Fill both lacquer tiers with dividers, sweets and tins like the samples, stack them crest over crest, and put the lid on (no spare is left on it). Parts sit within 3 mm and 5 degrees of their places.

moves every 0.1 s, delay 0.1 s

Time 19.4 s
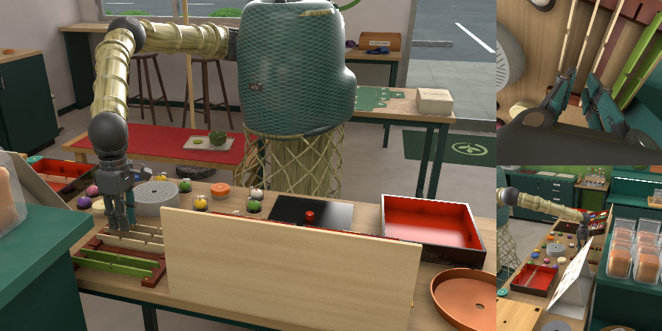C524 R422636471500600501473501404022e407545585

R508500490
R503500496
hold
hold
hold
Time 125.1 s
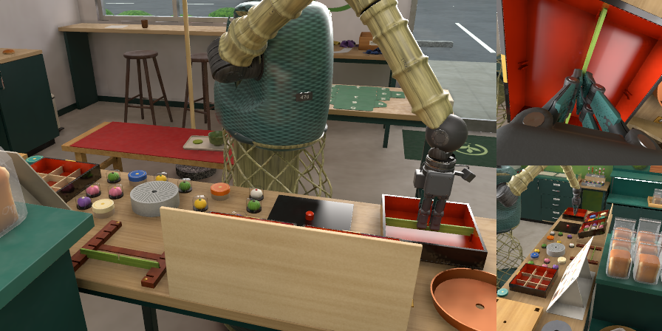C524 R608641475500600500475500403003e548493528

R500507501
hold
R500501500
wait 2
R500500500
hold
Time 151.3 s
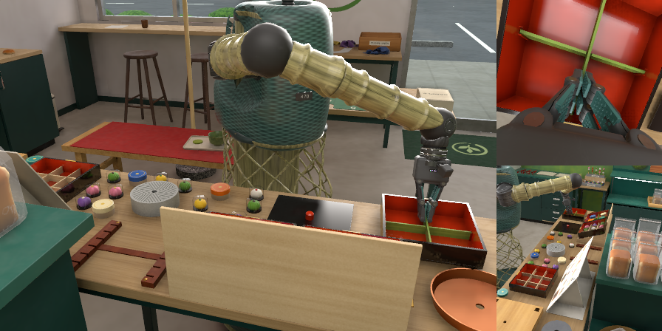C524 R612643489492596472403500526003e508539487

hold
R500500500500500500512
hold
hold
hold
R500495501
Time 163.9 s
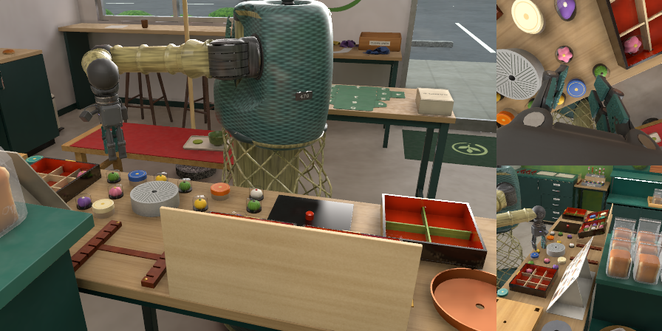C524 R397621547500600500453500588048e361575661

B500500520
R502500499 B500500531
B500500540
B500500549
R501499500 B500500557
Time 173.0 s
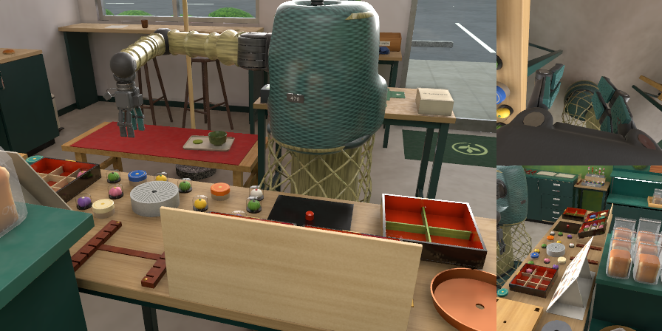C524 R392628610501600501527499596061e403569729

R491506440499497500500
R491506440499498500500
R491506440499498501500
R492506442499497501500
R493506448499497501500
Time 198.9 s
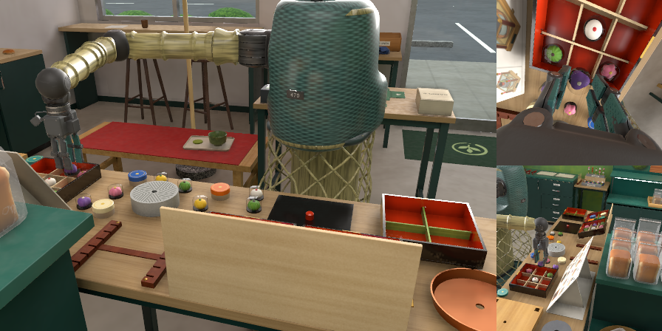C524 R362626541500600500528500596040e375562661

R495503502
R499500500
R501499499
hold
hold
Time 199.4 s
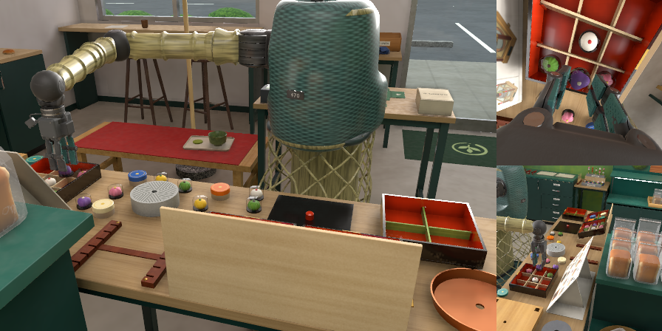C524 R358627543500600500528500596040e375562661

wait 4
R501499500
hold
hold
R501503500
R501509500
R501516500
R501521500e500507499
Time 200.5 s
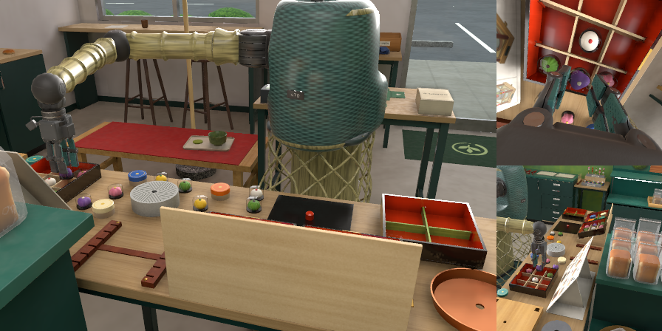C524 R358630542500600500528500596040e375563661

R501522500e499508499
R501519500e501509499
R501512500e500505500
R501506500e500501500
R501502500
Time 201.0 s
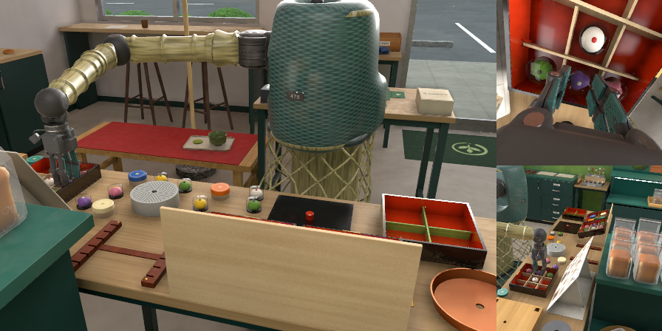C524 R358640542500600500528500596040e375566660

R501501500500500500510
R501501500500500500508
hold
hold
R501497500
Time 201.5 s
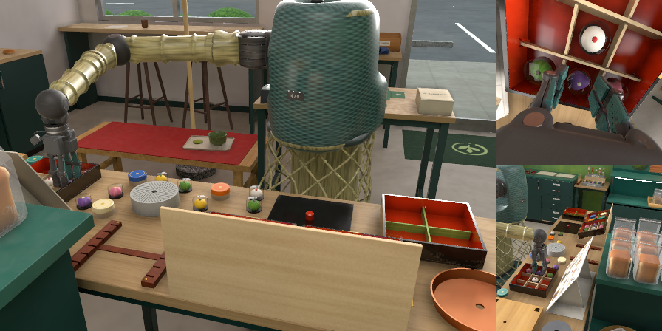C524 R358640542500600500528500596048e375566660

R501491500
R501483499500501500513
R504474496
R509469491
R518475481500502500500
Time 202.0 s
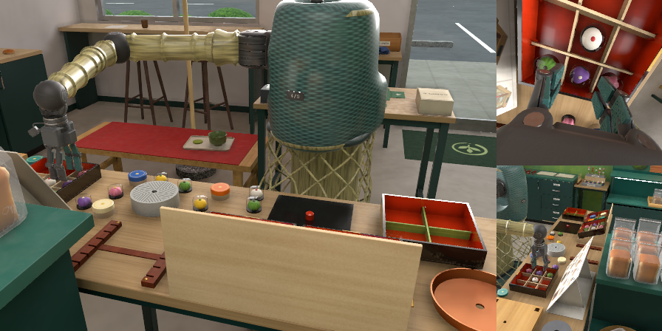C524 R359632541500600500529500596061e375564661

R526486472500503500500e498499474
R533498464501503500500
R537507459500503500500
R536512461500504500500e500504461
R530513468500503500500
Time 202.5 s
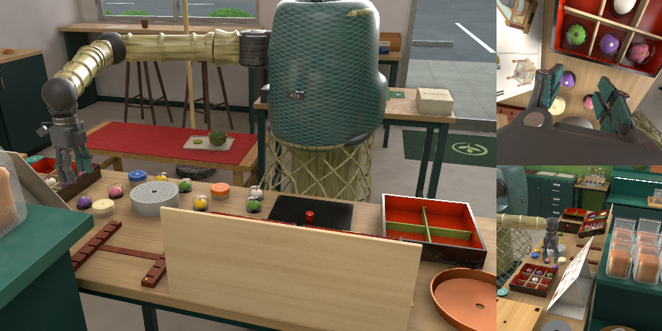C524 R375629524500600500534500594061e374562646

R520513479500502500500
R512510488
R506505495
R502501498
hold
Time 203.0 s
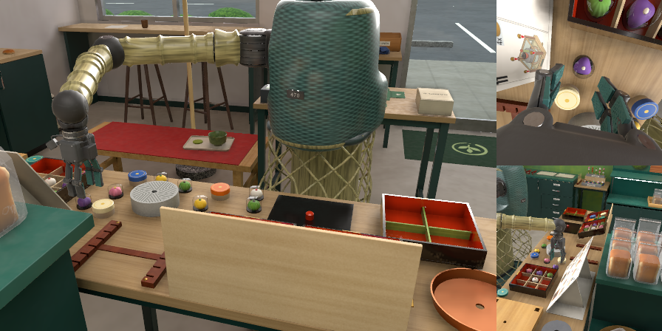C524 R383634516500600501537500593061e375564635

hold
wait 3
R500500501
hold
R500500501
hold
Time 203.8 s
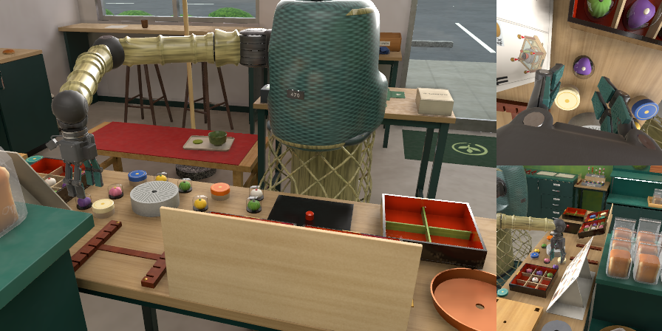C524 R382634516500600500537500593061e375564635

hold
R501500499
hold
R501500500
R501503501
R501507501
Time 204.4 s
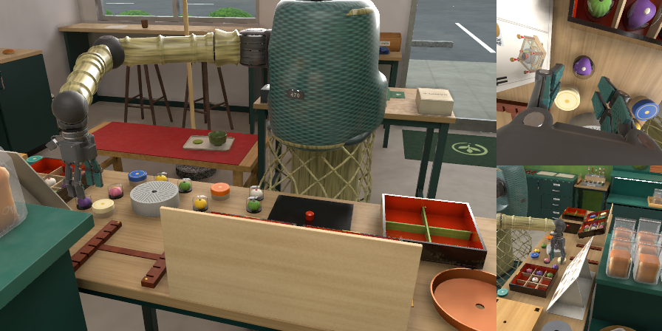C524 R382635516500600500537500593061e375564635

R500512501
R500515501
R501512502
R501507501499500500477
hold
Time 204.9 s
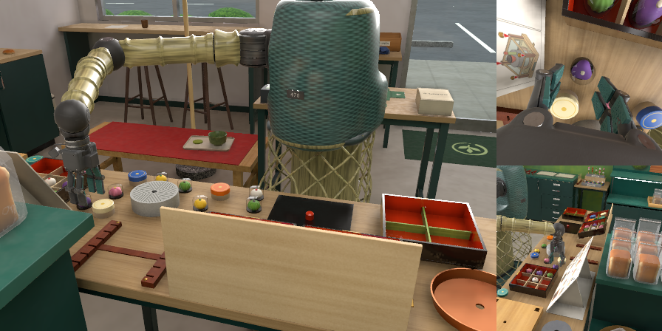C524 R382641517500600500537500593061e375566635

hold
hold
hold
R500493500
R500485500500500500495
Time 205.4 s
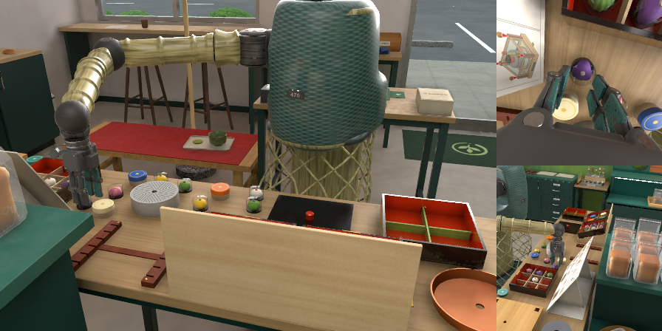C524 R382641517500600500537500593041e374566635

R501473500500499500500e499493502
R500465500501496500500e500491501
R494464502501492500500e500489503
R487469505500488500500e499491507
R476479509500484500500e499495511
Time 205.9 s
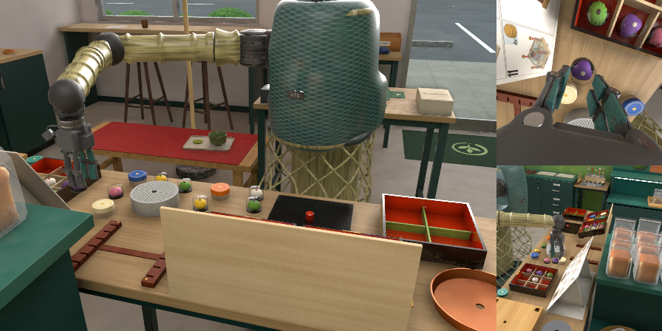C524 R380626517500600500529500596041e374561637

R465488513500482500500e499496513
R456500517501481500500e499501515
R448504519500480500500e500503515
R445506520500480500500e500503514
R445506521500481501500e500503512
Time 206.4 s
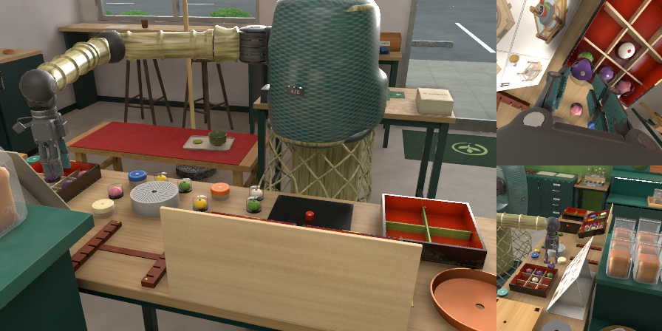C524 R358623526501600500494500600041e374561644

R446505520500481501500e500503509
R447505519500481501500e500503505
R452505518500482501500e500502503
R461505516500484501500
R474503511500489501500
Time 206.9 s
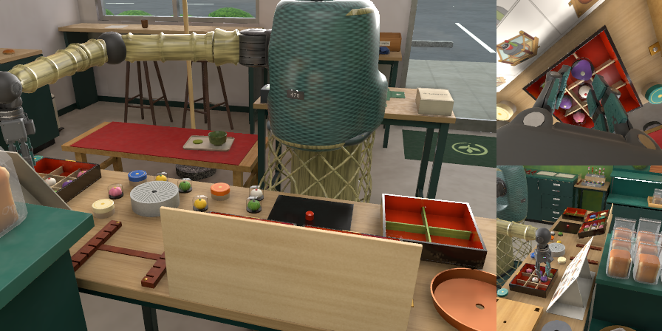C524 R330626536501600500461500592041e374562648

R485501506500494501500
R494500502500497501500
hold
R501499498
hold
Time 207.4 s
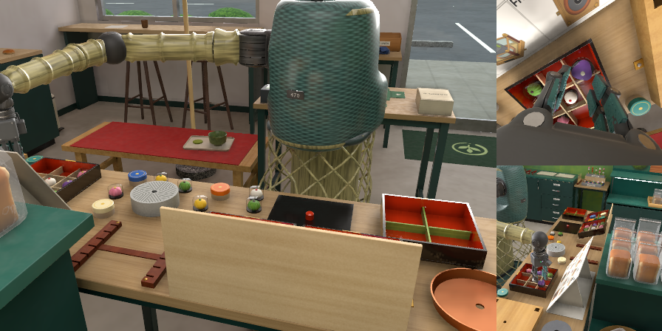C524 R324627538500600500453500588041e374562648

hold
hold
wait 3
R502498500
hold
hold
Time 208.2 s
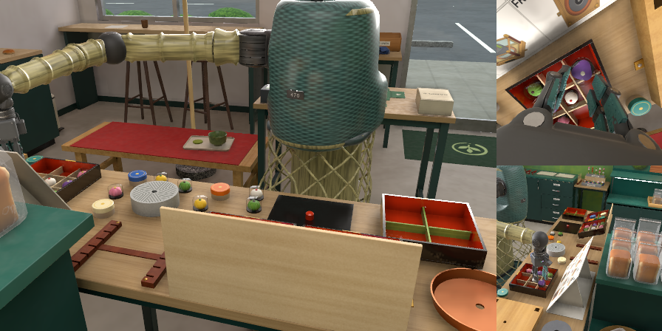C524 R324627538500600500453500588041e374562648

hold
R501504499
R501509499
R501516500
R501522501
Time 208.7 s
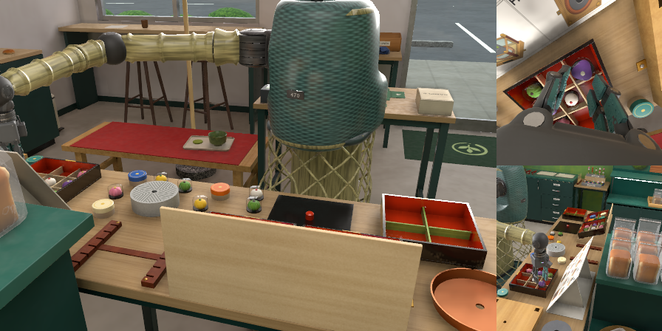C524 R324630538500600500453500588041e374563647

R501522501
R501518500
R501511499
R502506500e500507500
R501502500
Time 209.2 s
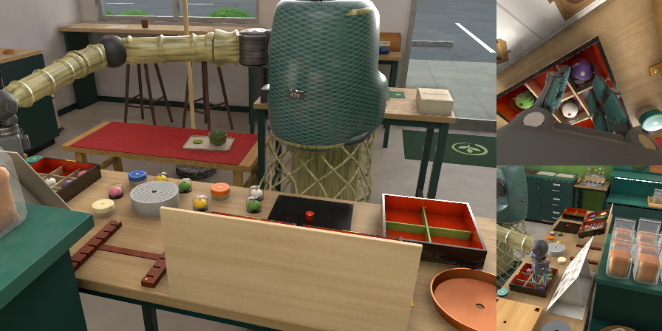C524 R324640538500600500453500588041e374565646

R501501500500500500510
R501500500500500500507
hold
hold
R500497500
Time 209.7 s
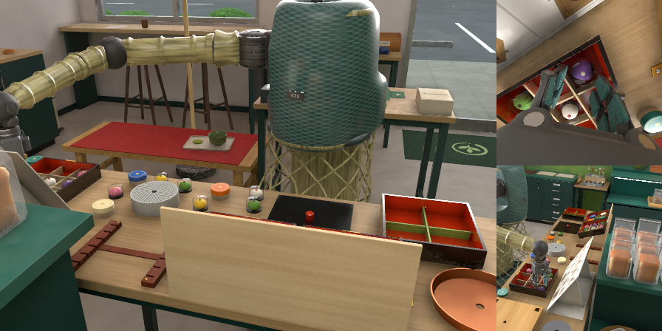C524 R324640538500600500453500588051e374567647

R501492500
R503486500500499500500
R509480501500495500500
R517477501500491500513
R529481502500486500500
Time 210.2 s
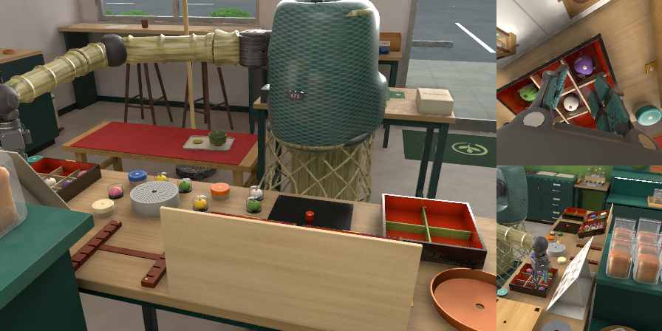C524 R327634539500600500449500586048e374565648

R541489503500480500500e500498518
R552496505500477500500e500503520
R558500506500475499500
R561503506501475499500
R562502505501475499500
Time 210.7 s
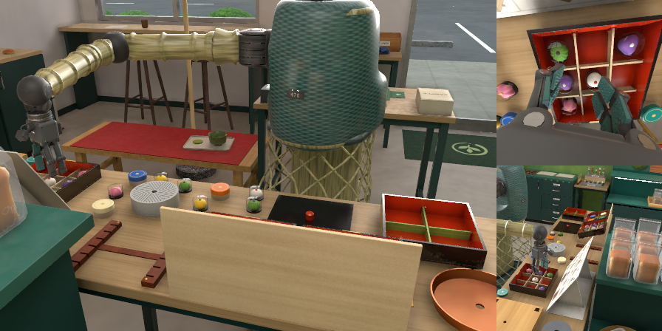C524 R351630541499600500420500559061e374563658

R563502505500475499500e500502511
R562502507500475499500e501503509
R562503507500475499500e501502505
R562502505500475499500e500501501
R562502504501475499500e499501497
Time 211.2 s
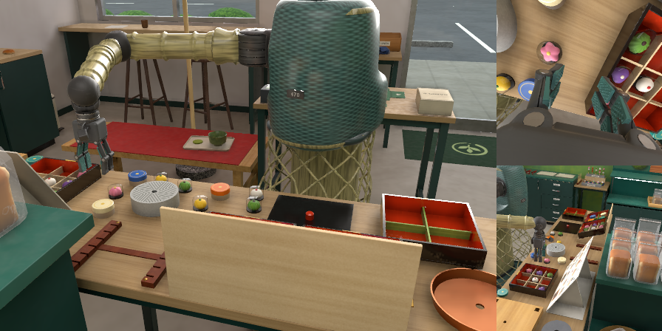C524 R384632544499600499401499517061e375563664

R562502505501474499500e499501493
R562502505500474499500e499501491
R561502505500475498500e499501487
R555502505501477498500e499502484
R546502504501480499500
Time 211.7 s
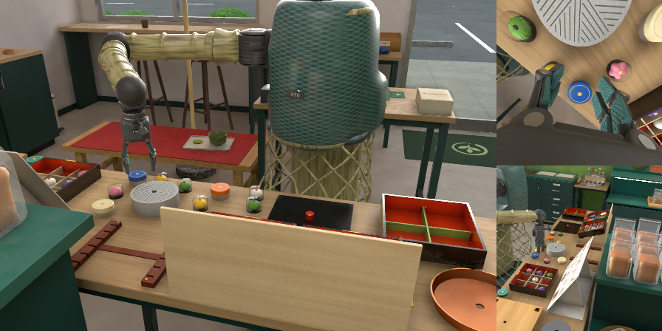C524 R417633547499600500404499471061e374564660

R532502503500486499500
R519501502500491499500
R509500501
R504500499
R501500499500499500500
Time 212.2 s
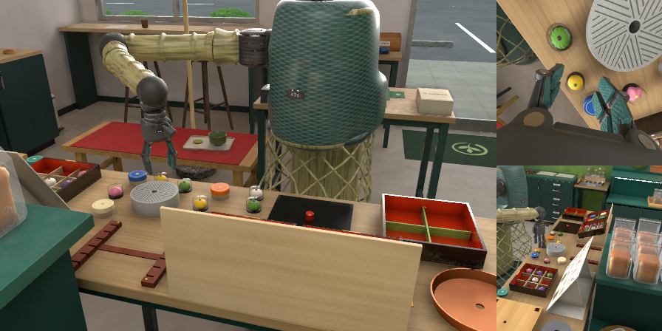C524 R429634548500600500412500453061e374564655

hold
hold
hold
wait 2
R501504500
R501509501
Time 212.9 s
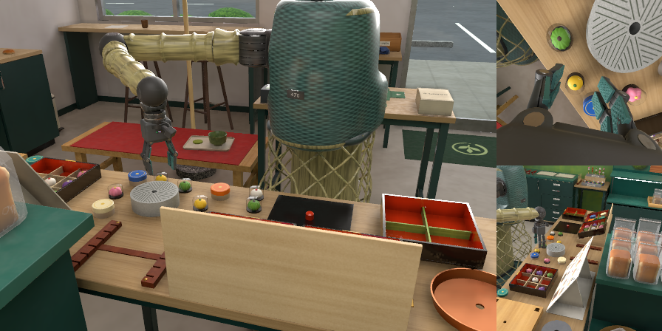C524 R429634548500600500412500452061e374564654

R501514502
R501516502
R501514501
R501509501500500500477
hold
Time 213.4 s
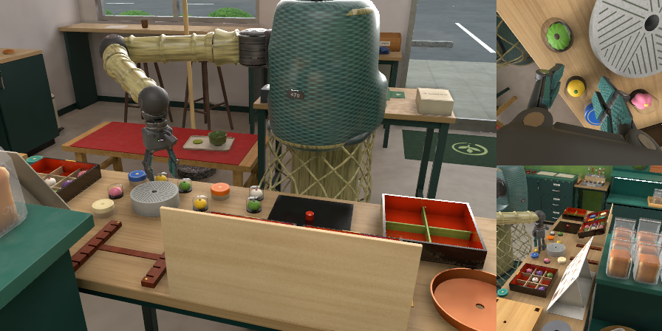C524 R429641549500600500412500452061e374566654

R501500500
hold
hold
R500493500500500500496
R499484500e500498504
R493473501e500495509
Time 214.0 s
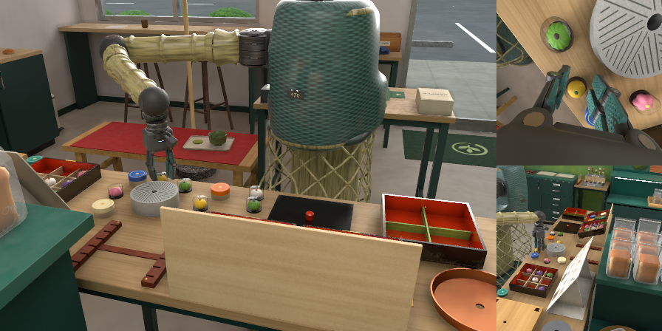C524 R429641549500600500412500452041e374566654

R484467503
R472465504
R463466506
R454467508
R449466508e504494525
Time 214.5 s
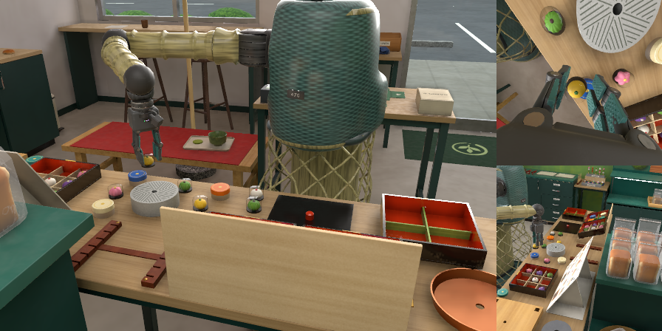C524 R418624551500600500412500452041e375561663

R447466508e504496522
R447466508e503498519
R447466508
R447467509
R447467509
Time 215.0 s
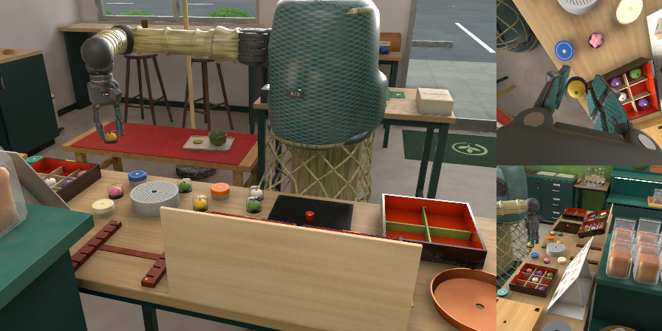C524 R389606556501600500412501452041e377558675

R447466509500501501500
R447466508
R448466507
R454469506e499497494
R461474505
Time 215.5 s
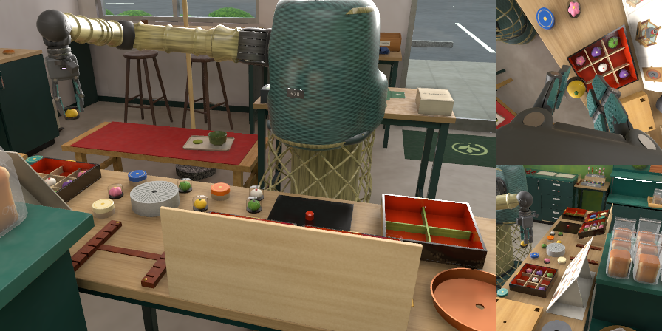C524 R361588561501600499412501453041e378554678

R472483503
R483488501
R494494500
hold
hold
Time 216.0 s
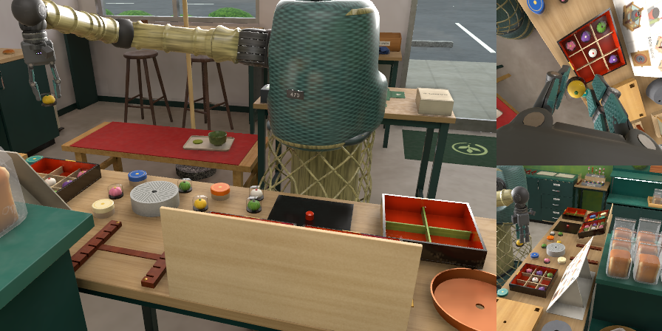C524 R347579563500600500412500453041e377553675

R501500499
hold
hold
hold
hold
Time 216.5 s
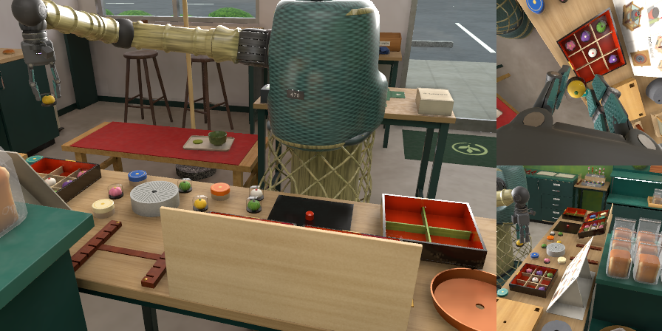C524 R347579563500600500412500453041e377553675

R501500500
hold
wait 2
R501499499
R502500498500499500500
R503502496
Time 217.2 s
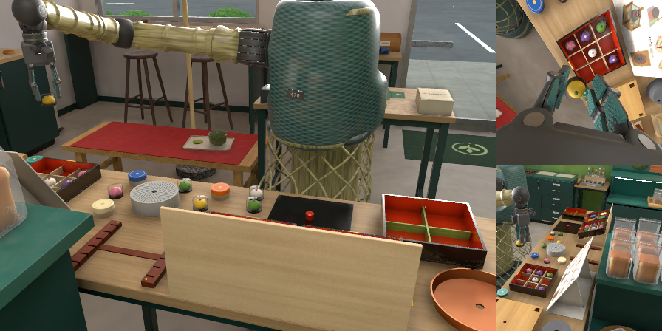C524 R347579563500600500412500453041e377553675

R505505493500498500500
R507507490500497500500
R509509488500496500500e499494493
R511512486500496500500e499492492
R512513484500496500500e499493491
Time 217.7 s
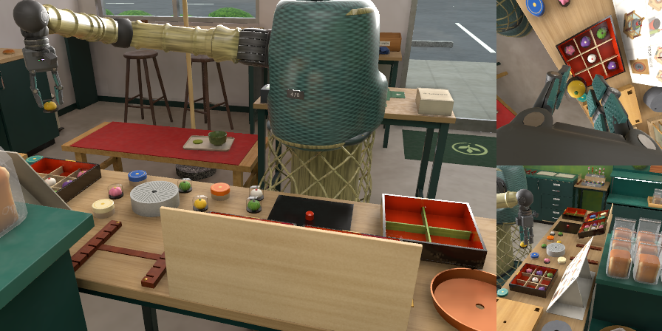C524 R350583558500600500414500448041e377552672

R513515483500495500500e499492489
R514516482500495500500e500488491
R516518482500495501500e500489491
R517519482499494500500e500488489
R516520483499494500500e500487488
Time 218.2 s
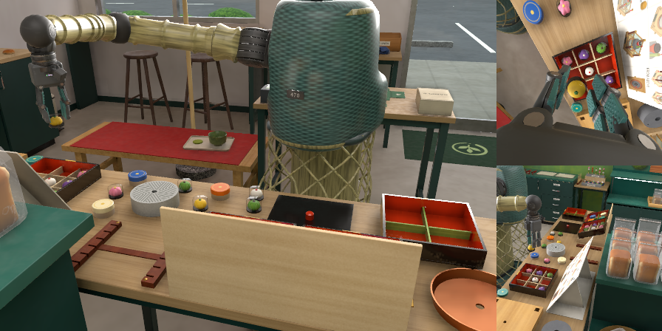C524 R357593548500600500420500441041e376547667

R515521484500495500500e501484489
R515521486500496500500e501484487
R514521488500496500500e502483489
R512520491499496500500e503480489
R510520494e504478490
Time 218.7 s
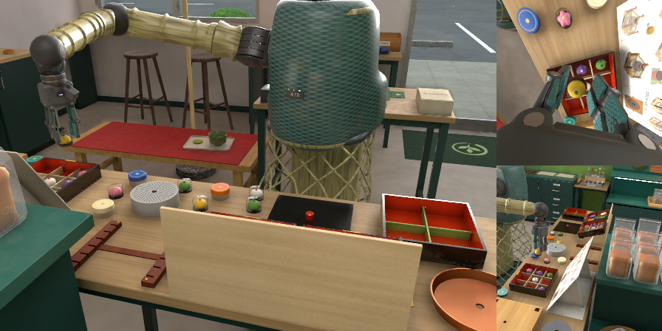C524 R365605541500600500425500434041e377539660

R508519496500498500500e505476490
R505519499e506474490
R502517501e507473491
R499515504e508472491
R496514507500501500500e509472492
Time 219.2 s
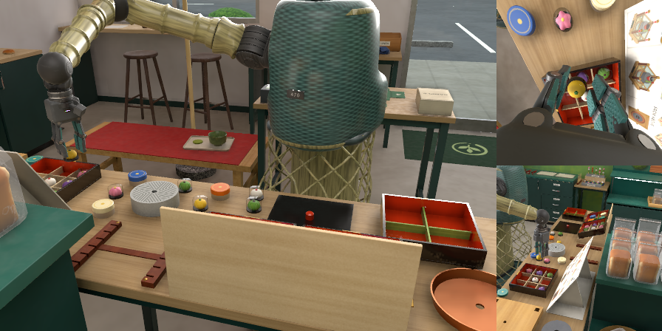C524 R367615540500600500427500432041e380526655

R494512509500502500500e510471492
R491510511500502501500e512470491
R488508514500503501500e513470491
R486506517500504500500e513471491
R483504518500504500500e513472491
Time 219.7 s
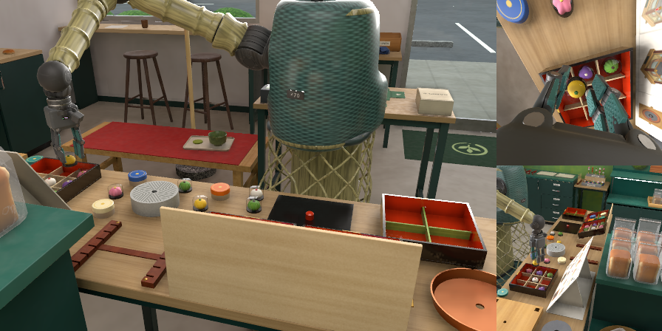C524 R362622546500600500424500435041e385510650

R480502520501504500500e513474492
R479500522501505500500e513476493
R478497524500506501500e513478495
R477495525500505501500e512480497
R477493525501505500500e510483498
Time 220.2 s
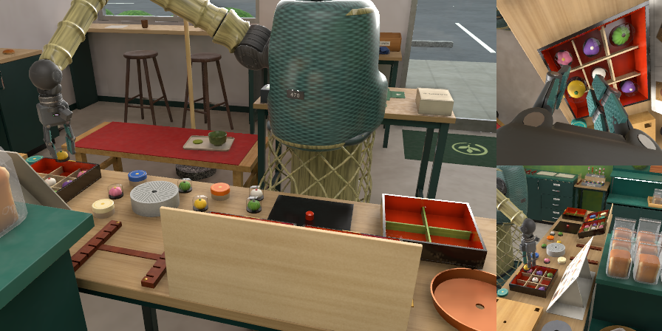C524 R351623557500600499418500442041e392497647

R477493525501505500500e509486498
R479493523500505500500e508488500
R481492522500505501500e507490501
R484491520501504501500e506491501
R488493516501503500500e505494501
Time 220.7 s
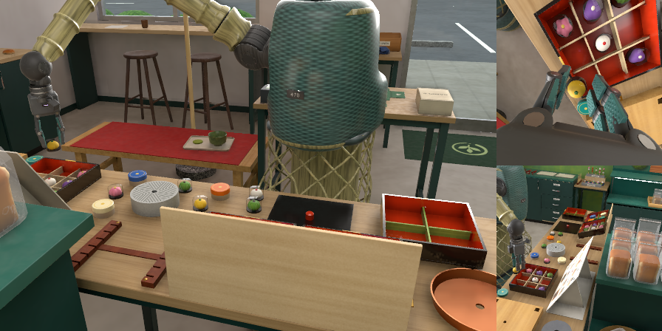C524 R339619570500600499413500450041e397490648

R491494511501503500500e503495500
R494496507e502497500
R498497504e501498500
Re501499500
hold
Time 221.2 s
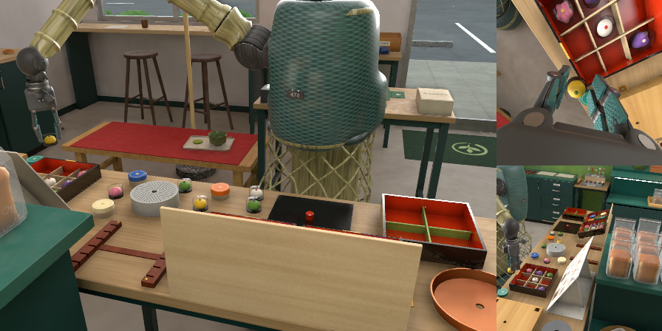C524 R335617575500600500412500453041e398488648

hold
hold
R499504493e499509497
R497509486e497513490
R494516480e493515481
R493519477
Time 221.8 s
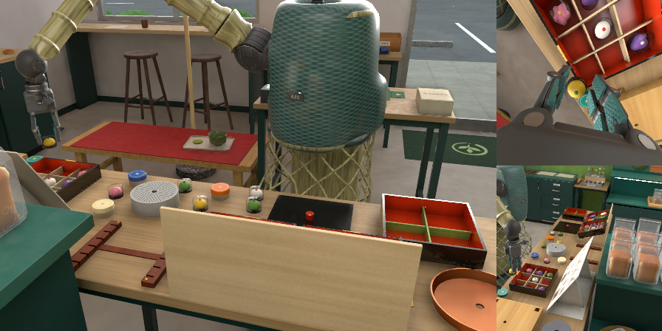C524 R335619572500600500412500453041e397491646

R496519484
R498513493
R500505498
hold
R502500499
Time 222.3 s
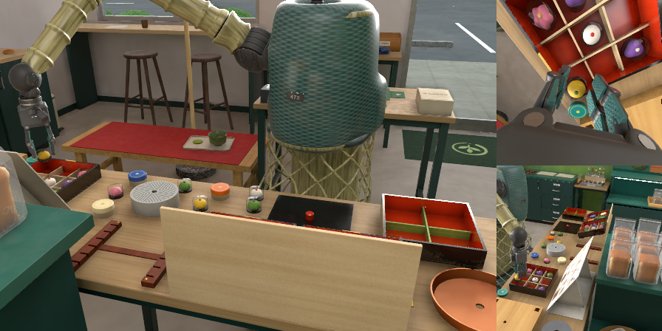C524 R332627565500600500412500453041e394497638

R501500500
hold
hold
hold
hold
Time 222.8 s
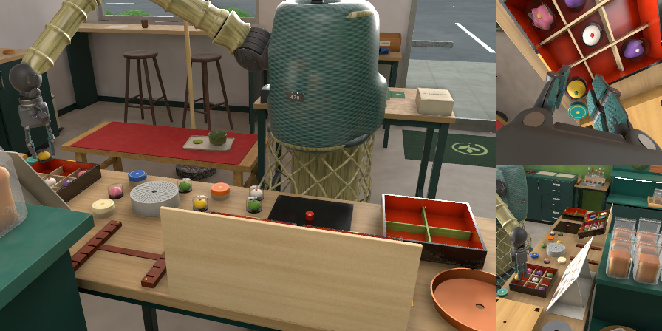C524 R332627565500600500412500453041e394497638

hold
hold
R501499500
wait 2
R501503500
R501509500
R501517500
R501522499
R501523499
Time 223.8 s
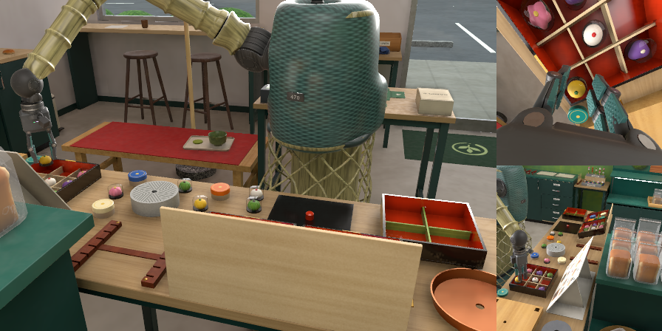C524 R333634565500600500412501453041e392500636

R501519499
R501512500
R501506500
R501502500
R501501500500500500510
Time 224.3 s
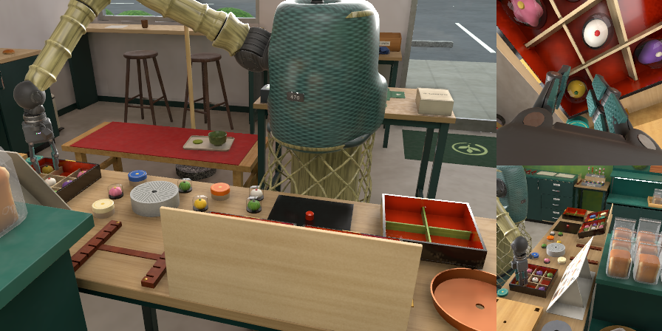C524 R333640565500600500412500453041e391503634

R501500500500500500507
hold
hold
R501498500
R501492500
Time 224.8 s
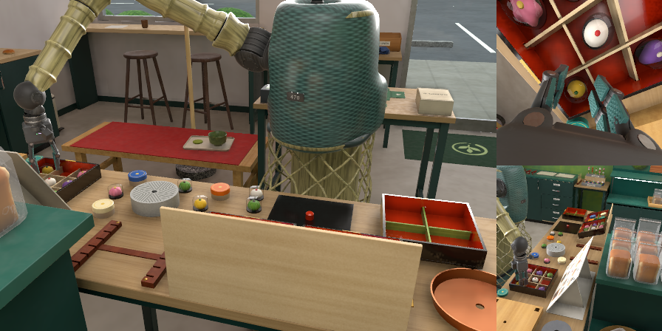C524 R333640565500600500412500453048e391503634

R502485499
R509479497500501500500
R518477495500503500500
R531481490500505500500
R538488488500506500500e515479493
